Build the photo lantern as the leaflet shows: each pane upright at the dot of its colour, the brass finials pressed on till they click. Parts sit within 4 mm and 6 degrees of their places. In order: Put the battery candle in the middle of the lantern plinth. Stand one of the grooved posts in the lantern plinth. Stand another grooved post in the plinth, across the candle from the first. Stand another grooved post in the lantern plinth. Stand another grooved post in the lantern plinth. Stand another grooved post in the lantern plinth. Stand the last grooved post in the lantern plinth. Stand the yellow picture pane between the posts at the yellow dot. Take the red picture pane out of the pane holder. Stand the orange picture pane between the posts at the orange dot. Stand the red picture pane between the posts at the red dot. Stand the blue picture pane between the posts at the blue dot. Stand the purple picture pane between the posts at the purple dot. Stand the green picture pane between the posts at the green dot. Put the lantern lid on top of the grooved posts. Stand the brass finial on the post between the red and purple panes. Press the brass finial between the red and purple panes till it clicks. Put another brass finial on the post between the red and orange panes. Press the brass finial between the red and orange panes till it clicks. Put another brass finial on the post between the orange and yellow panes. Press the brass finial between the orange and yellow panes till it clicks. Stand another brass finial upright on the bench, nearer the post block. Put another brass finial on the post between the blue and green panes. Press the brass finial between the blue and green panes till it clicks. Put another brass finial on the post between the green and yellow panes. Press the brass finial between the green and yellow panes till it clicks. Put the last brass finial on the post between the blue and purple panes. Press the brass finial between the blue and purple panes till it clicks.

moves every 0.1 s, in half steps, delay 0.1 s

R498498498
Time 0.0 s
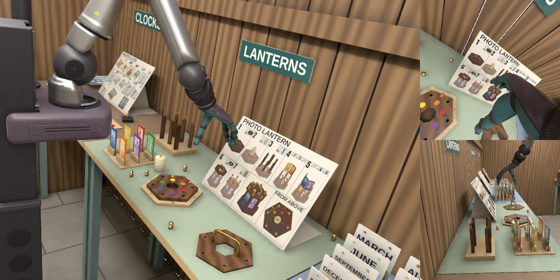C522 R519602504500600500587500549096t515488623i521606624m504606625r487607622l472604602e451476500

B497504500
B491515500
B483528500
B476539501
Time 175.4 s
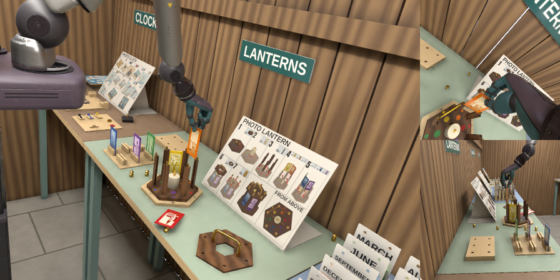C522 R504602528507600503580493560000t515542624i523555625m507554626r490541562l481536559e465469482

hold
R498500498
hold
hold
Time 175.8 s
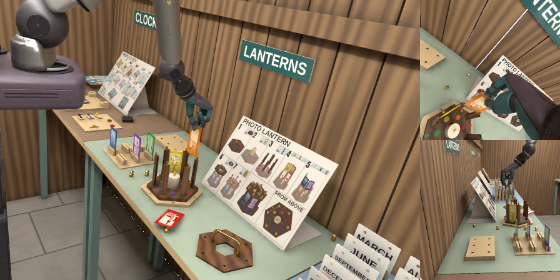C522 R504601528507600503580493560000t515542624i523555625m507554626r490541562l481536559e465469482

hold
hold
R500500500
R502500500
R502500500
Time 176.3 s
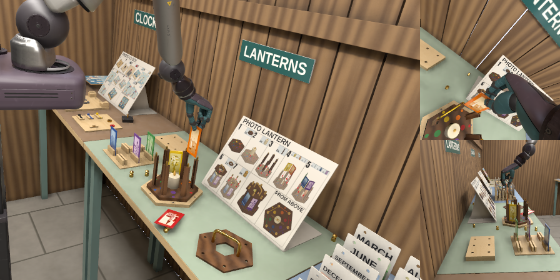C522 R504601528507600503580493560000t515542624i523555625m507554626r490541562l481536559e465469482

hold
R498500498
R498502498
R498506498
R500506498
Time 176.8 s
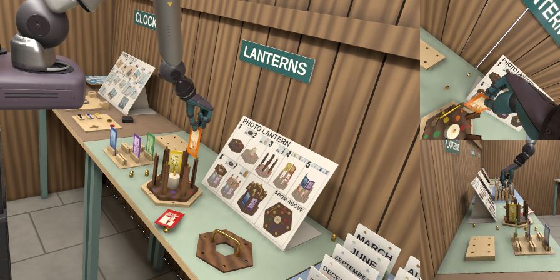C522 R504602528507600503580493560000t515542624i523555625m507554626r490541562l481536559e466469482

R500506498
R498506498
hold
R498502498
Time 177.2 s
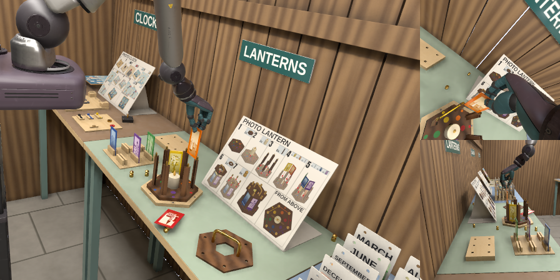C522 R505603528507600503580493560000t515542624i523555625m507554626r490541562l481536559e467470483

hold
hold
R498522498502502500500
R498548496
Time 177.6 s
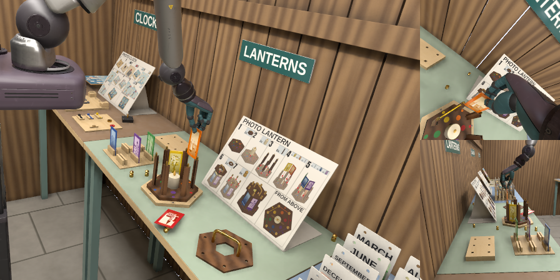C522 R504605528507600503580492559000t515542624i523555625m507554626r490541562l481536559e468471483

R498572496502500498500
R498582496502500498500
R498586496
R496584498e549584506
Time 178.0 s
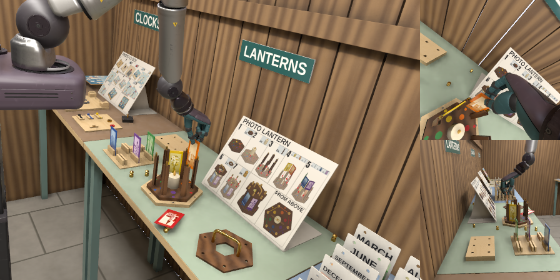C522 R504620528508600504580491559000t515542624i523555625m507554626r490541562l481536559e476483485

R498576498e541578504
R498564498e532568503
R498540496e518542504
hold
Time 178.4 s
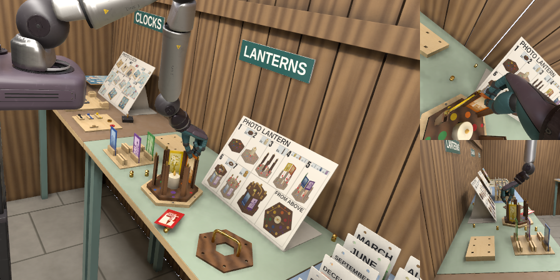C522 R504630528508600504580491559000t515542624i523555625m507554626r490541562l481536559e482495485

R498504498
hold
hold
hold
Rt501515494i499493497m499493497l500499501
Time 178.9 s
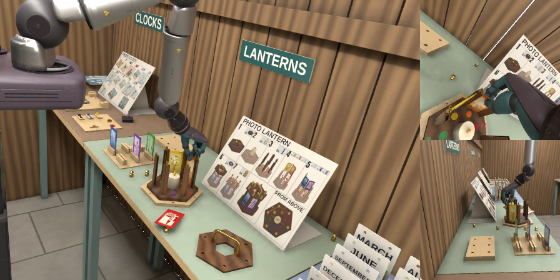C522 R504630528508600504580491559000t515542624i524555625m507555626r490541562l480535559e482496486

Rt500499500i500499500m500499500l500501500
Rt500498500i500502500m500502500l500501500
R500500498t500496500i500504500m500504500l501500500
Rt500490499i501511499m500511499r500500501l500501500
Rt500486499i500513500m499512499r500500502
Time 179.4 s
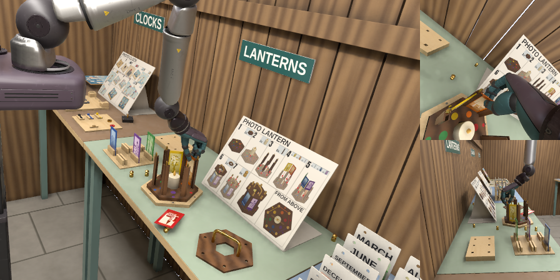C522 R504630528508600504580491559007t515537624i524559625m507559626r490541562l480536559e483496486

Rt500490500i500507500m499508499
Rm499502500r500500502l500501500
Rr500500502l500501500
Rl500501500
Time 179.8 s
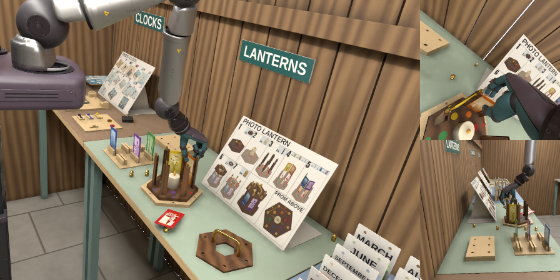C522 R504630528508600504580491559025t515527624i524567625m506567625r490541564l479537559e483496486

R498498498l500501500
Rr500499501l500501500
R498484498
R498460498
R498438498
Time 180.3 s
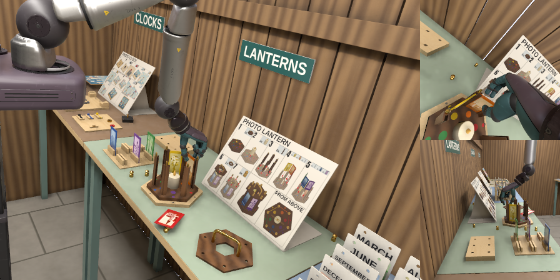C522 R504628528508600504580491559025t515527624i524566625m506566625r490540566l479538559e482493485

R498424498
R498434498
R500458500
hold
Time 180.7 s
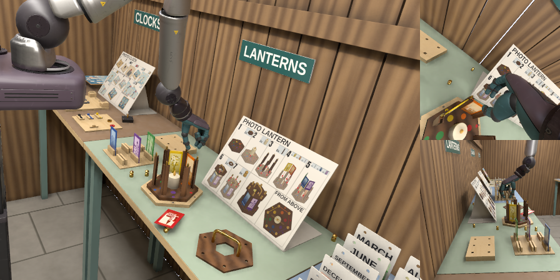C522 R504617527508600504580491559025t515527624i524566625m506566625r490540566l479538559e476483484

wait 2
R498498498
hold
Rt499496501i499506502m500496498
Rt499484502i497519503m499484486
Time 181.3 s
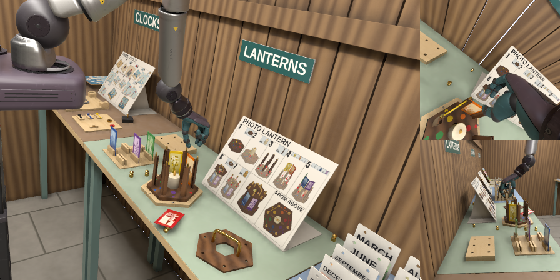C522 R504616528508600504580491559025t515526625i524568625m506566625r490540566l479538559e476482484

Rt500471501i496530501m499479469
Rt501467498i493531497m500482460
Rt501476497i494521496m501494466
Rt500487497m501499481
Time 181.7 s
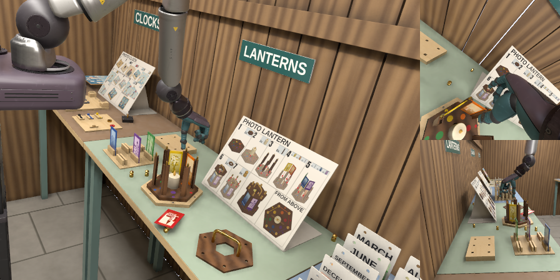C522 R504616528508600504580491559061t515496625i518600626m506543588r490540566l479538559e476482484

hold
Rm500500497
R498496496t500506501i499495501
R497484484500508500500t500512501i499488501m500500499
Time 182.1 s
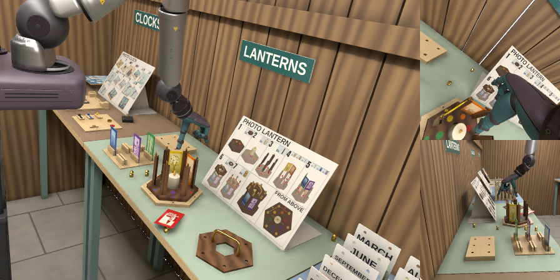C522 R504616528508600504580491559071t515488623i516604624m506544575r490540566l479538559e476482484

R493472467500518502500t500514501i499488501
R486482435500528502500t500509499i500492499
R477502406498536504500t500505500i500499499
R473524386498542504500t500504500i500499500
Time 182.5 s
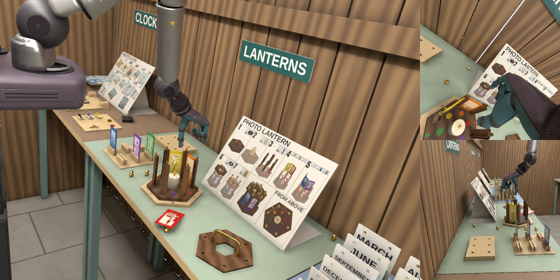C522 R502614518507600503588492547049t515503624i515590625m506544574r490540566l479538559e474479482

R473536380498546504500t500510500i500492501m500500498r500501498l500501499
R473544378498546504500t498500499i500499498m500499500r500501500l500501500
R475546380498546504500t499498499i500501498m500500501r500500501
R475550380498546504500m500500501
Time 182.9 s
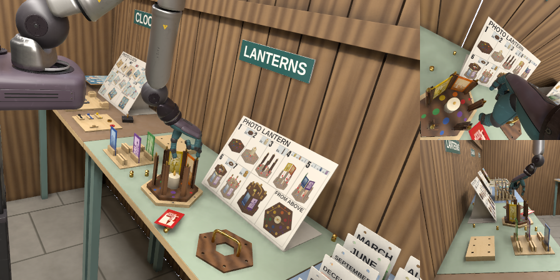C522 R498621498505600501598495522044t514506623i515587624m506543574r490541566l478539559e478484476

R473554382498546504500e535558447
R473560386498546504500
R476568392500546504500
R479580406500544504500t501499500
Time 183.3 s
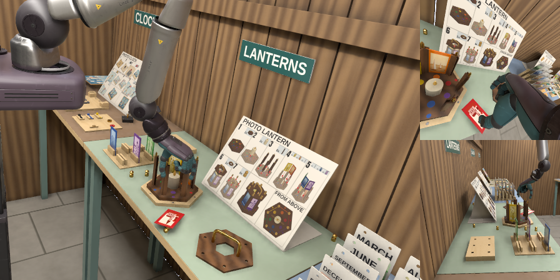C522 R494629480503600500600497497047t514505623i515589624m506544574r490540566l478539559e484495467

R483590421500542504500
R487586449500532502500
R492570475500522502500
R495544492
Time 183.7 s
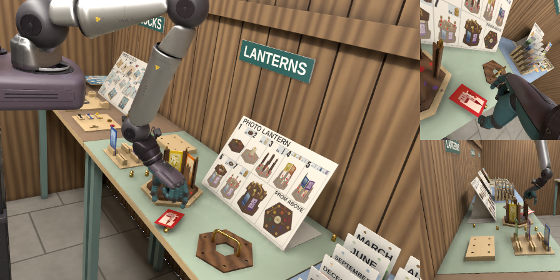C522 R492645468500600500596500474048t515504623i515589624m506544574r490540566l478539559e489511461

hold
hold
hold
hold
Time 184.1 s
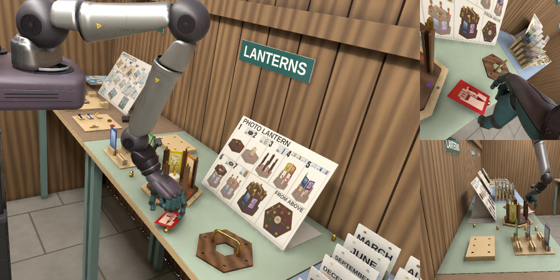C522 R491648467500600500596500472048t515504623i515589624m506544574r490540566l478539559e490514462

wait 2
R500510498
R502522496500502500500
R502532496
R500536496
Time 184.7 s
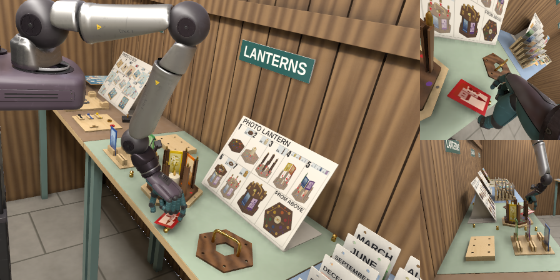C522 R492652467500600500596500471048t515504623i515589624m506544574r490540566l478539559e490517462

R498534498
R498532498
R498522500
hold
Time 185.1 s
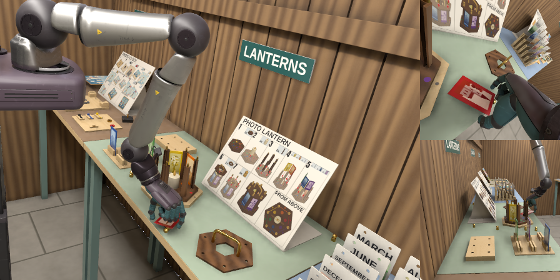C522 R492657467500600500596500471048t515504623i515589624m506544574r490540566l478539559e491522462

hold
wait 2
Rt500504495i500495492
Rt500505493
Rt499504493i500496492
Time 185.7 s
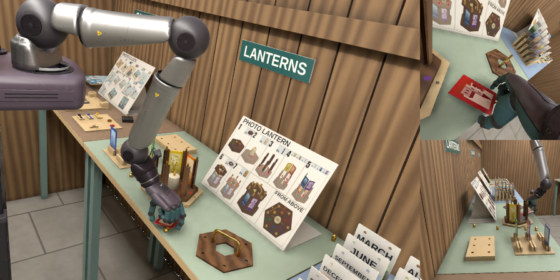C522 R492657467500600500596500471041t515507619i515584618m506544574r490540566l478539559e491523462

Rt500505491i501496492
Rt501506492i501495493
Rt501506492i501495494
Rt500505495i500496497
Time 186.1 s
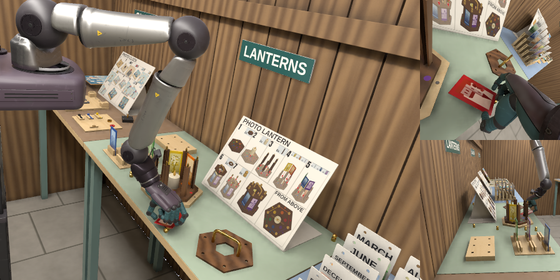C522 R492657467500600500596500471031t516515608i516578608m506544574r490540566l478539559e491523462

Ri500496498
Rt501504499i501495500
Rt501505499i501495500
Rt501505500i501495500
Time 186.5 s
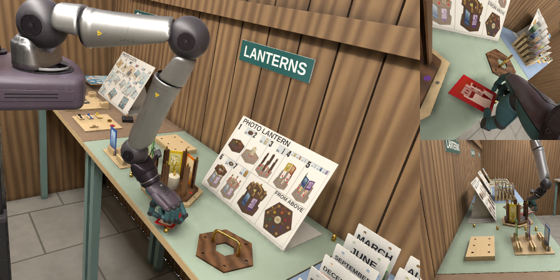C522 R492657467500600500596500471024t517519606i517573608m506544574r490540566l478539559e491523462

Ri500495500
Rt500502500i500495500
Ri500495500
Rt500503500i500495500
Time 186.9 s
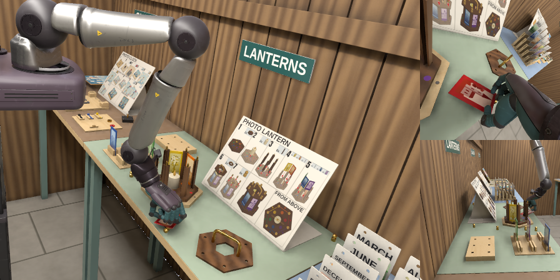C522 R492657467500600500596500471017t517523606i517567608m506543574r490540566l478539559e491523462

Rt501504500i501495500
Rt501504500i501495500
Rt501504500i501495500
Rt500504500i500495500
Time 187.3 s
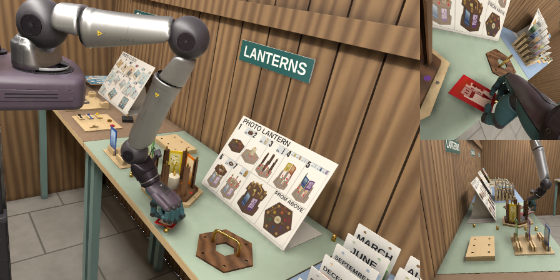C522 R492657467500600500596500471009t518528607i518560608m506543574r490540566l478539559e491523462

Rt500504500i500495500
Rt500504500i500495500
Rt500504500i501495500
Rt500504500i501495500
